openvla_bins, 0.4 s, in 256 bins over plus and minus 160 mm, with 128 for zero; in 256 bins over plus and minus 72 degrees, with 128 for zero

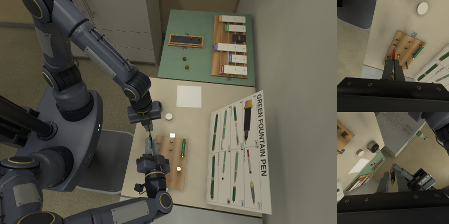R -66 112 712, -16 -76 63, -75 -32 -58, 18. L -76 62 742, 9 63 77, 98 -18 4, 5. Base. Camera 895, -4 -41 -91

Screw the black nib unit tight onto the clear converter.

128 128 128 141 190 76 42 128 128 128 128 128 128 1 128 128 128
